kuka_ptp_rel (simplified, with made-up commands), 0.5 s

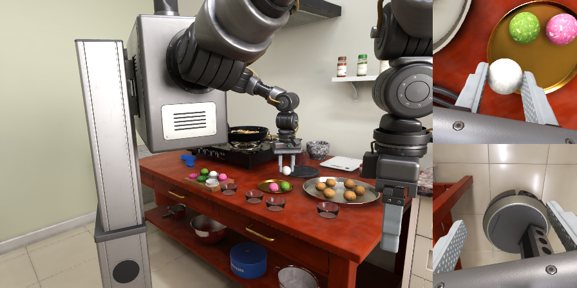R joints -18 117 -8 141 -53 -3 18, 281 -462 224, 1 1 -100, -82 -57 -1, 92. L joints 87 22 -114 81 -65 1 -143, 565 213 83, 0 0 -100, -92 39 0, 39. Torso joints 794. Base. Camera -104 -727 451, 34 91 -21, 93 -36 -4

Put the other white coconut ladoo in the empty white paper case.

R: PTP_REL {A1 0.57, A2 0.18, A3 -0.21, A4 -0.03, A5 -0.07, A6 0.48, A7 -0.05}
L: PTP_REL {A1 1.81, A2 13.39, A3 0.80, A4 22.62, A5 0.41, A6 -5.34, A7 6.93}
L: GRIP(37.4)
SET_torso({t1 -2.4})
